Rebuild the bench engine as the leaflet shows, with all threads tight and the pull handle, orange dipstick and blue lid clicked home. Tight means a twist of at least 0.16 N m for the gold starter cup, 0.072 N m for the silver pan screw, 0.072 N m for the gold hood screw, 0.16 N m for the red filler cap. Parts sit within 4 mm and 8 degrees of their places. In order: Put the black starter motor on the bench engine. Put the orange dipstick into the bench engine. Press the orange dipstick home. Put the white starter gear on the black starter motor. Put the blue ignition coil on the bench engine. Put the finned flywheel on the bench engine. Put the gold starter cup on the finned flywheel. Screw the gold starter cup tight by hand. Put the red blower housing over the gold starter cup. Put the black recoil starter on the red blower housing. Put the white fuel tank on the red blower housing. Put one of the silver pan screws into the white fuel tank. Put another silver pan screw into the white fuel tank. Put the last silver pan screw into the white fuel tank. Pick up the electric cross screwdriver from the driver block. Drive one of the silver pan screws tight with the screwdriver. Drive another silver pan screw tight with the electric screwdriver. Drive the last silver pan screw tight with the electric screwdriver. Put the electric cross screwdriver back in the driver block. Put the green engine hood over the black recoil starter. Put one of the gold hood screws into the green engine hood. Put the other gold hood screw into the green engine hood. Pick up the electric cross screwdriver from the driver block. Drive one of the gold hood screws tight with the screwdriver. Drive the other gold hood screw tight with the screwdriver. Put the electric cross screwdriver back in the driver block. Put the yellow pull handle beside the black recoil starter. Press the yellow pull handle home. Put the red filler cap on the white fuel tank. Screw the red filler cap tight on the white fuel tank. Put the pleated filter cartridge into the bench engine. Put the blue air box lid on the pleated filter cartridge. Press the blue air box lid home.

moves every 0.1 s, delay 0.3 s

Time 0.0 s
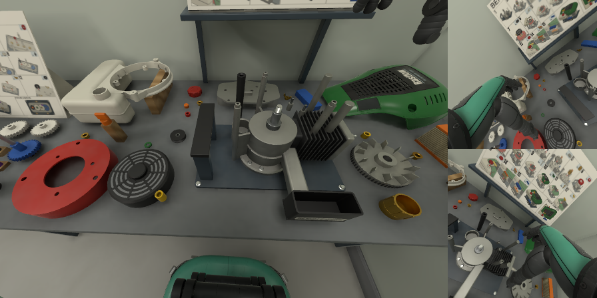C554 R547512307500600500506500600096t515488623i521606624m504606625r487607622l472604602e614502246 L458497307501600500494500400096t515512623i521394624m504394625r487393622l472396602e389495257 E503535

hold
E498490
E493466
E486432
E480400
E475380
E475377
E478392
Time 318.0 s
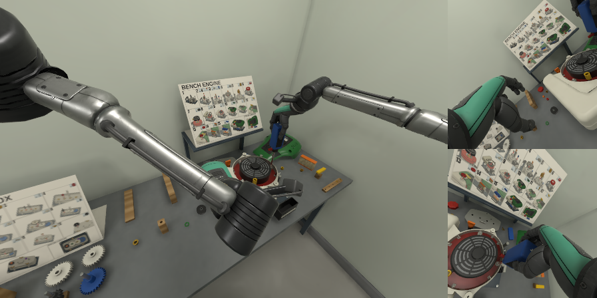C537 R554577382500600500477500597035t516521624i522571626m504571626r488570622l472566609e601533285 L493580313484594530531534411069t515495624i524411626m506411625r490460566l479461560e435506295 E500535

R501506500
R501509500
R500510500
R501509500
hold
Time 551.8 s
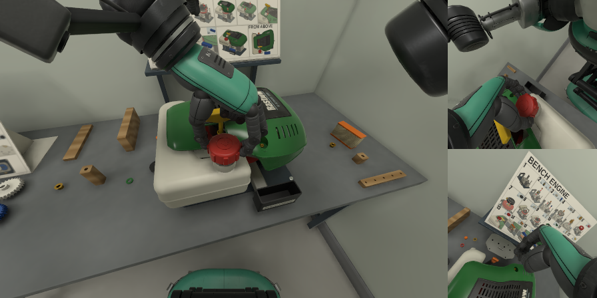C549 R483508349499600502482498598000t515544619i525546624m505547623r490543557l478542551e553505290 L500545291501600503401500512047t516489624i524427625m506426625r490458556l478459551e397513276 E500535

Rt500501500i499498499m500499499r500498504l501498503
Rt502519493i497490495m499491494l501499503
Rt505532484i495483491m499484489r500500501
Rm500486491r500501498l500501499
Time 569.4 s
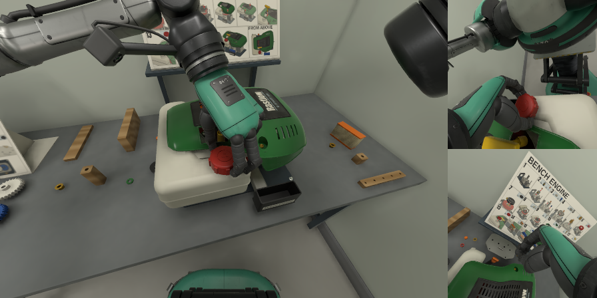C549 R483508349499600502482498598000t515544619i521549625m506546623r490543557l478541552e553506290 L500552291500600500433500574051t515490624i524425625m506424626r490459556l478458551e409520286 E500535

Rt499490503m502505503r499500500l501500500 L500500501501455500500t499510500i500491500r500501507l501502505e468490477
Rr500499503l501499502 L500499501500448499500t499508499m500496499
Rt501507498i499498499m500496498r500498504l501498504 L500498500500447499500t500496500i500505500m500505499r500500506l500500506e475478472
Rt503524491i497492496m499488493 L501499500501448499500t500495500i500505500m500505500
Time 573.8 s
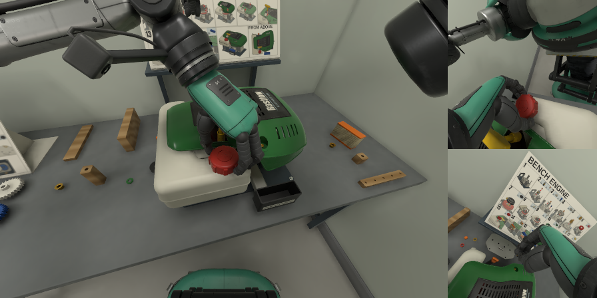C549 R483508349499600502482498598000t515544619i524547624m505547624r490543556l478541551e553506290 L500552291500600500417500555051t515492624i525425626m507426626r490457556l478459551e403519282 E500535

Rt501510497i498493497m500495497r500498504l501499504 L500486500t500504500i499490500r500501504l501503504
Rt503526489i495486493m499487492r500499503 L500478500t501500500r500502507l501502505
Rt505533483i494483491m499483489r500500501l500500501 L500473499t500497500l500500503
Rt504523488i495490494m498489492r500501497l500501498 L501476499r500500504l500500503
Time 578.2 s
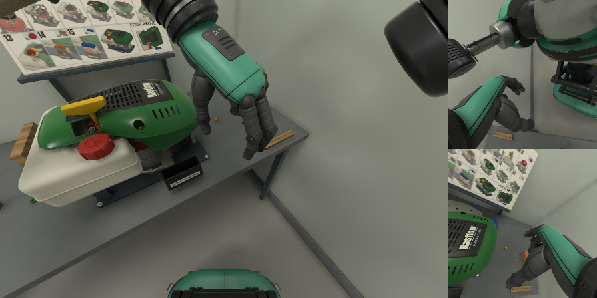C549 R483508349499600502482498598072t515488623i515606624m506544574r490540566l479539560e553506290 L500540291500600500417500555066t515494625i524413626m507413626r490459566l479461560e406514282 E500535

R531531525501516507500t500512500i500488501
R534535527502517508500t500509500i500488500
R533537526503517508500t500510500i500488500
R531538525503517507500t500507500i500488500
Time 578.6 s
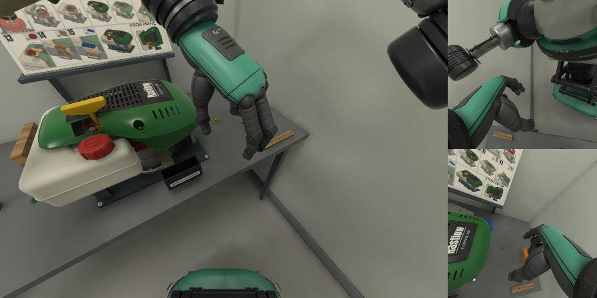C549 R491516355493600503495496600054t515501625i515596625m506544574r490540566l479539560e559510291 L500540291500600500417500555066t515494625i524413626m507413626r490459566l479461560e405514283 E500535

R529539525504517507500t500505500i500495500e523522498
R529540525504517506500t500503500i500496500
R529541524504517506500t500503500
R528541524505517506500t500507499i500490499m500500499l500500499
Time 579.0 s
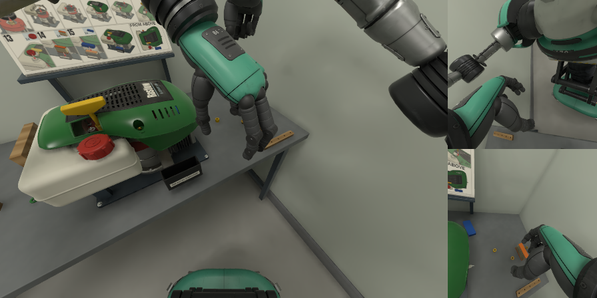C549 R504531366484598510520493598036t515511625i515582625m506544574r490540566l479539560e570521292 L500540291500600500417500555066t515494625i524413626m507413626r490459566l479461560e405514282 E500535

R527542524506517506500t500500499i500499500m501500500l501500500
R527541524506517505500t500499500
R527541524506517505500t500498500m500500501e504518498
R526541524507517505500e502517498
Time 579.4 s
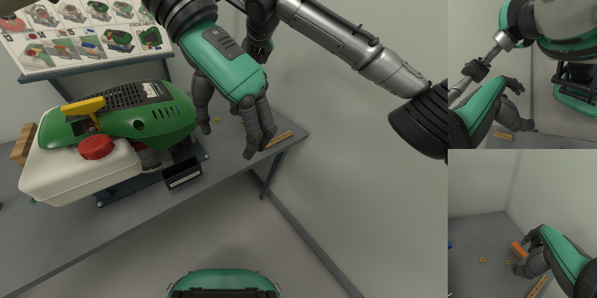C549 R516549377478595521545490589028t515516624i515576625m506544574r490540566l479539559e577531291 L500540291500600500417500555066t515494625i524413626m507413626r490459566l479461560e405514282 E500535

R526541523507517504500
R525538522506516504500
R522533520506514503500
R516523514505511502500
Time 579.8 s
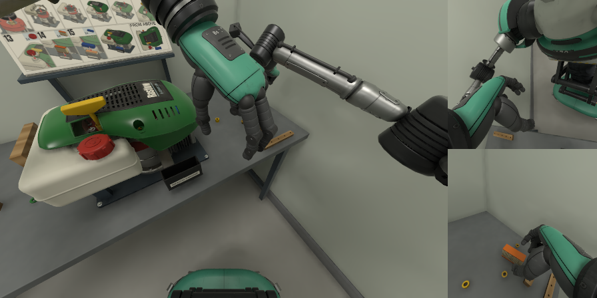C549 R528566388478591535566487574032t515515624i515579625m506544574r490540566l479539560e579539290 L500540291500600500417500555066t515494625i524413626m507413626r490459566l479461560e405514282 E500535

R509514508503507501500
R504506504
hold
hold
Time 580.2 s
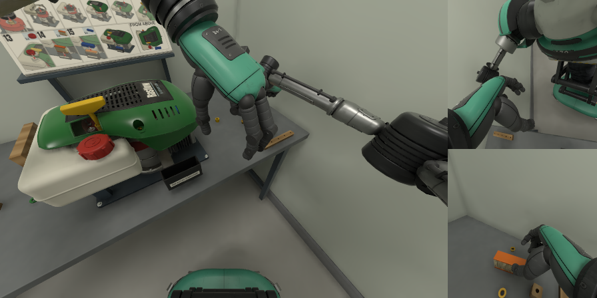C549 R536579396482587545579485560031t515515624i515579625m506544574r490540566l479539560e576546290 L500540291500600500417500555066t515494625i524413626m507413626r490459566l479461560e405514282 E500535

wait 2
R501510501
R502521502501501500500
R502530502e496509499
R501532502t500503500i500497500
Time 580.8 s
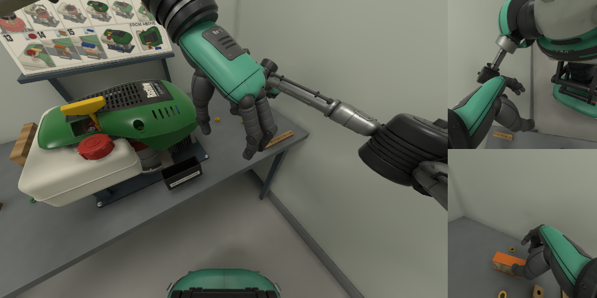C549 R537580397483587546580485558031t515515624i515579625m506544574r490540566l479539560e575547290 L500540291500600500417500555066t515494625i524413626m507413626r490459566l479461560e405514282 E500535

R500526500t500505500i500495500
R500518499
R500508500t500504500i500495500
Rt500504500i500495500
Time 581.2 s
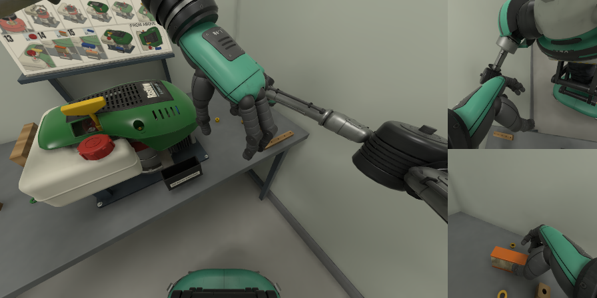C549 R537591398483587547580484557031t515515624i515579625m506544574r490540566l479539560e573551290 L500540291500600500417500555066t515494625i524413626m507413626r490459566l479461560e405514282 E500535

Ri500495500
Rt500503500i500495500
Rt499503500i499495500
Rt499503500i499495500
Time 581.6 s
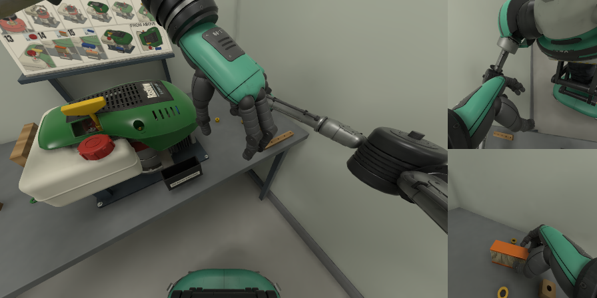C549 R537596398483587547580484558024t515520624i515573625m506544574r490540566l479539560e573553290 L500540291500600500417500555066t515494625i524413626m507413626r490459566l479461560e405514282 E500535

Rt500503500i500495500
Rt500501500i500497499
Rt500507499i501492498m500500498r500500499l500500499
Rt501512497i502488496m500500497r500500497l500500497
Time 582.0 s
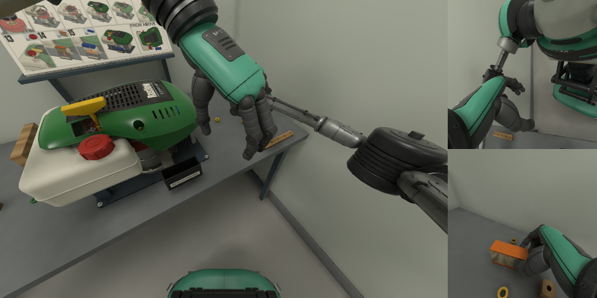C549 R537596398483587547580484558017t515524624i515567626m506544574r490540566l479539560e573553290 L500540291500600500417500555066t515494625i524413626m507413626r490459566l479461560e405514283 E500535

Rt501515496i502486496m500500497
Rt501515496i502486496m500500497r500500497l501500497
R500498499m500500497r500500497l501500497 L500498500
R500489500m500500497 L500490500
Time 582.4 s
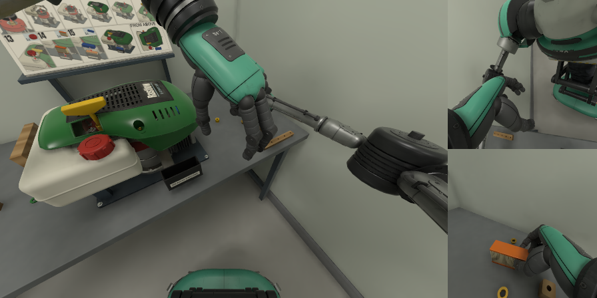C549 R537596398483587547580484558015t515524624i515565625m506544572r490540564l479539558e573553290 L500540291500600500417500555066t515494625i524413626m507413626r490459566l479461560e405514282 E500535

R500477500m500500497r500500497l500500498 L500479499
R498463498500497500500m500500497r500500497l500500498 L500464499
R496454495500493500500e515482500 L500454500e511480499
R493449491500487500500m500500497r500501498l500501498e521479498 L501453500e512478498
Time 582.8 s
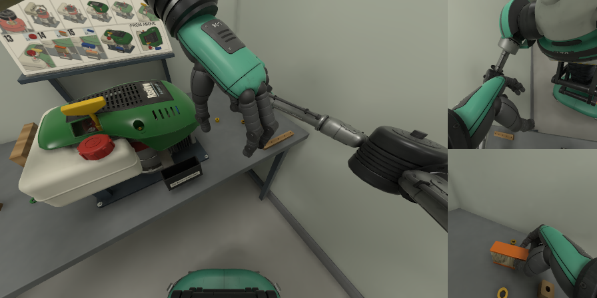C549 R537593398483587547580484557015t515525624i515565625m506544569r490540561l480539555e573553289 L500537291500600500417500555066t515494625i524413626m507413626r490459566l479461560e406514282 E500535

R492450486500483500500e526481494 L501459499e512481498
R494454477500481500500t502514497m500500497 L500470499
R498461468500481500500m500501498r499501499l500501499 L500482500
R500475459499481500500 L500492500
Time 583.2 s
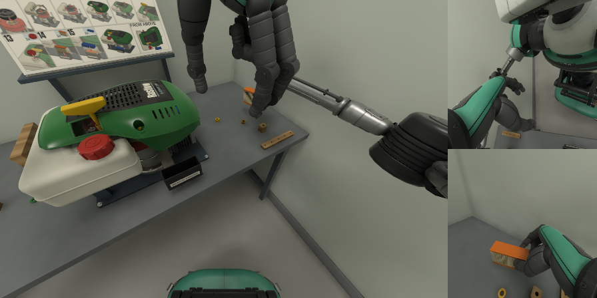C549 R535577396479587545574484565015t515525624i515565625m506544566r491540558l479539553e579546289 L500521291501600500417500555066t515494625i524413626m507413626r490459566l479461560e410507282 E500535

R500488452499480501500
R497501449499480501500r500502499l500501499e539502469
R492508449500480500500e534502470
R485512450499480500500e527502473
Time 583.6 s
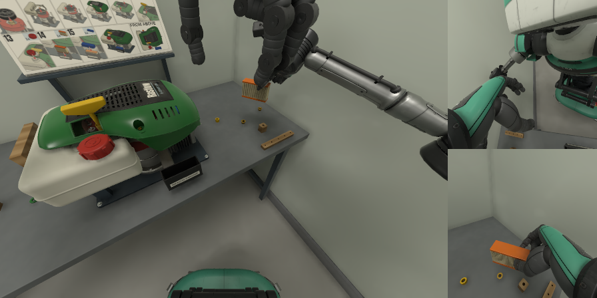C549 R533560380467587537551484585015t515525624i515565625m506545563r490541557l478541551e593541283 L500512291500600500417500555066t515494625i524413626m507413626r490459566l479461560e413503282 E500535

R480514452499480501500
R474511456499481501500
R469511458499481501500
R465508460499480500500
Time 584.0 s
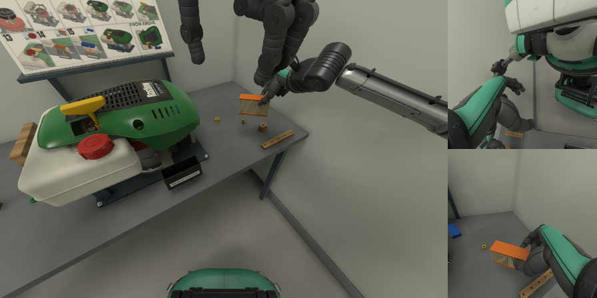C549 R530563361459587527528484595015t515525624i515565625m506545563r490543556l478542551e607542270 L500512291500600500417500555066t515494625i524413626m507413626r490459566l479461560e412503282 E500535

R463506463499480500500
R460503465499480500500e495501506
R459501467500481501500e492500510
R457499469500481501500
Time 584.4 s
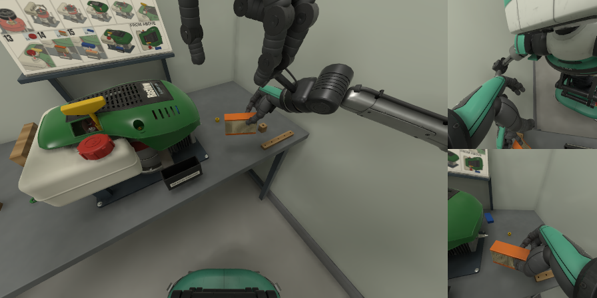C549 R515568341453587513497484599015t515525624i515565625m506545563r490543556l478542551e611544266 L500512291500600500417500555066t515494625i524413626m507413626r490459566l479461560e413503282 E500535

R455499470499482500500
R454496472500485500500
R454495473500489500500
R454494473500494501500e470501524
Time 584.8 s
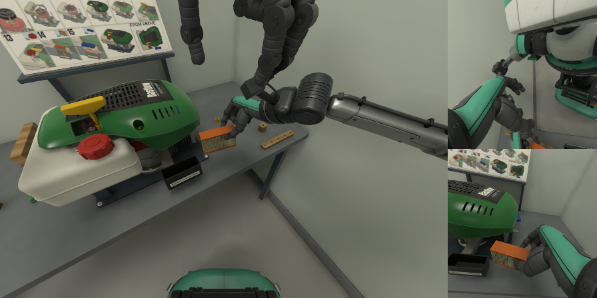C549 R497568327451587499470484594015t515525624i515565625m506545563r490543556l478542551e608545270 L500512291500600500417500555066t515494625i524413626m507413626r490459566l479461560e413503282 E500535

R457495476500497501500e469500522
R473501485
R489508494
R499508499
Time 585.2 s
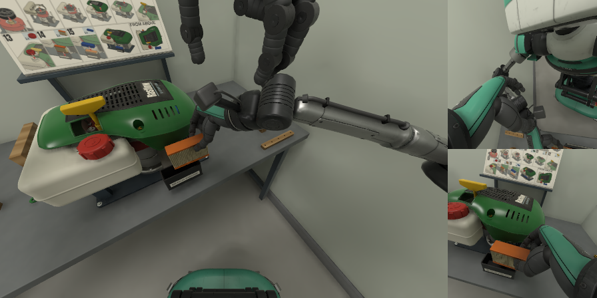C549 R478566315451587492457484589015t515525624i515565625m506545563r490543556l478542551e596546280 L500512290500600500417500555066t515494625i524413626m507413626r490459566l479461560e413503282 E500535

hold
hold
hold
hold
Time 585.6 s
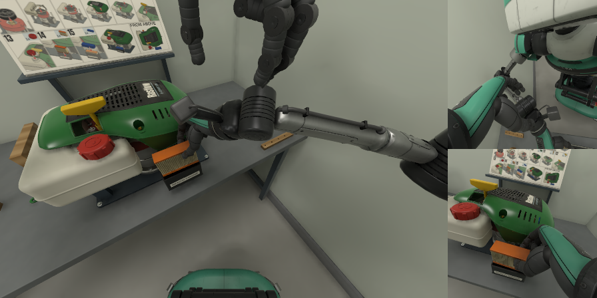C549 R473569313451587492457484589015t515525624i515565625m506545563r490543556l478542551e591548283 L500512291500600500417500555066t515494625i524413626m507413626r490459566l479461560e412503282 E500535

hold
hold
R500502501499498501500
R499505503498496502500
R499507503498496502500
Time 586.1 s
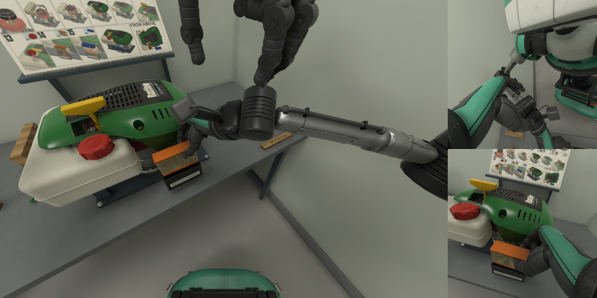C549 R473569313451587492457484589015t515525624i515565625m506545563r490543556l478542551e591548283 L500512291500600500417500555066t515494625i524413626m507413626r490459566l479461560e413503282 E500535

R500507502
R500506501
R500506500
R500506499
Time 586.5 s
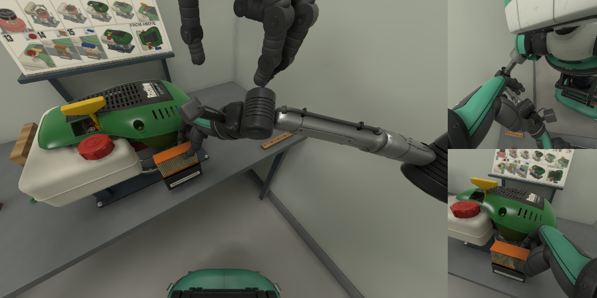C549 R473571314450585487453485587015t515525624i515565625m506545563r490543556l478542551e592549282 L500512291500600500417500555066t515494625i524413626m507413626r490459566l479461560e413503282 E500535

R500506499
hold
R500501500
Rt500515496
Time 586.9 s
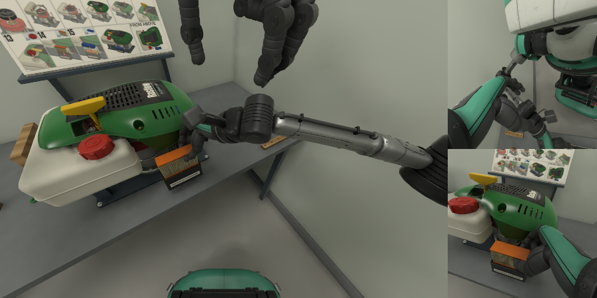C549 R473573314450585488453485587015t515525624i515565625m506545563r490543556l478542551e592551282 L500512291500600500417500555066t515494625i524413626m507413626r490459566l479461560e413503282 E500535

hold
hold
hold
hold
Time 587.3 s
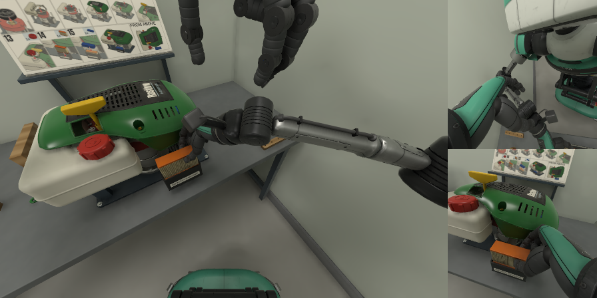C549 R473574314449585487453485587015t515525624i515565625m506545563r490543556l478542551e592551281 L500512291500600500417500555066t515494625i524413626m507413626r490459566l479461560e413503282 E500535

R500505500
R500510499
R500513499499500500500
R500513499
R500513500
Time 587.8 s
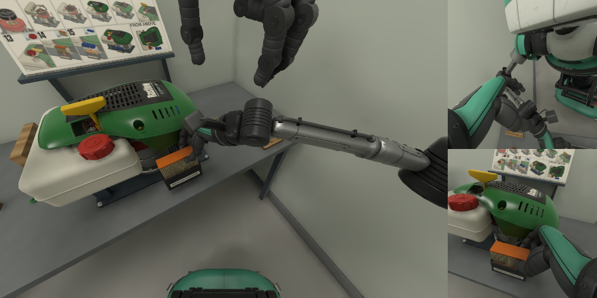C549 R473576314450585488453485587015t514525624i515565625m506545563r490543556l478542551e592552281 L500512291500600500417500555066t515494625i524413626m507413626r490459566l479461560e413503282 E500535

R500512500t503515496
R500507500499500500500
R500502500
hold
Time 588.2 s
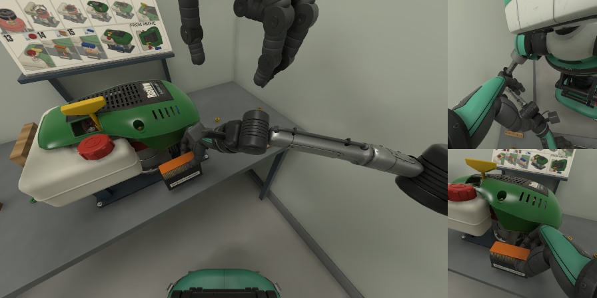C549 R472581314449585487453486587015t514525624i515565625m506545563r490543556l478542551e592555280 L500512291500600500417500555066t515494625i524413626m507413626r490459566l479461560e413503282 E500535

hold
R500500500
R500502500
R500504500
R500505499
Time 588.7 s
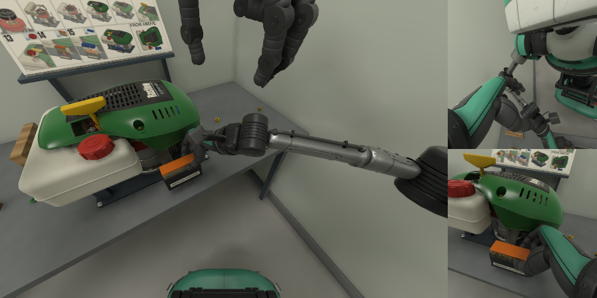C549 R472583314450585486453487587015t515525624i515565625m506545563r490543556l478542551e592555280 L500512291500600500417500555066t515494625i524413626m507413626r490459566l479461560e413503282 E500535

R500504499
R500499500
Rt499513497
hold
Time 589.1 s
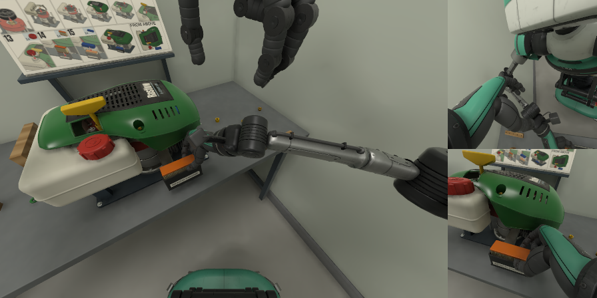C549 R472584314449585486453486587015t516525624i515565625m506545563r490543556l478542551e592556280 L500512291500600500417500555066t515494625i524413626m507413626r490459566l479461560e413503282 E500535

R500500499
hold
hold
Rt501513497i502487497
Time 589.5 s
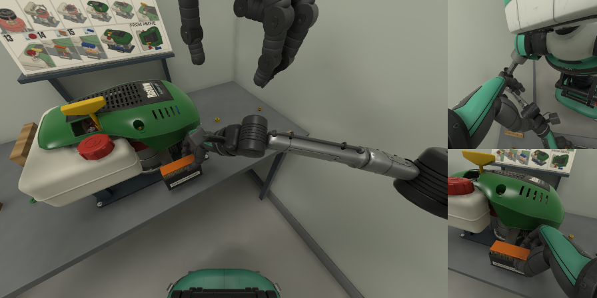C549 R472584314450585486453487587015t516525624i515565625m506545563r490543556l478542551e592556280 L500512291500600500417500555066t515494625i524413626m507413626r490459566l479461560e413503282 E500535

Rt501506499i501494499
Rt500499500i500501500
hold
Rt500498500i500501500
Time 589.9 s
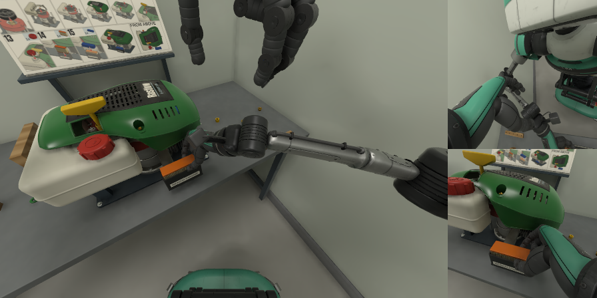C549 R472584314449585486453487587015t515525624i515566626m506545563r490543556l478542551e592556280 L500512291500600500417500555066t515494625i524413626m507413626r490459566l479461560e413503282 E500535

R500499500500501500500t500498500i500502500
R500493500t500496500i500504500
R500486499t500494500i500506500m500499505r500498504l500498504
R503479495t500497500m500500506r500499504l500499503
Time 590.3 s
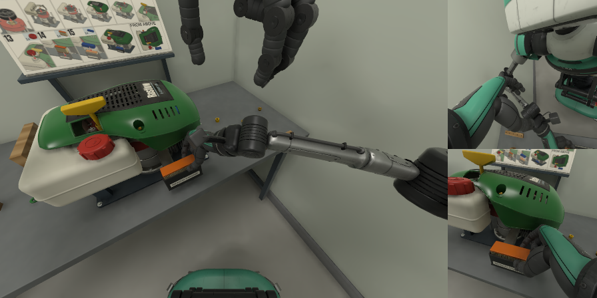C549 R472584314450585486453487587018t515524624i515567626m506545563r490543556l478542551e592556280 L500512291500600500417500555066t515494625i524413626m507413626r490459566l479461560e413503282 E500535

R505475491m500500506r500498507l501498506
R507475487m500500506l501499503
R508479486m500499505r500500504l500500502
R506485490m500500502r500500502l500500502
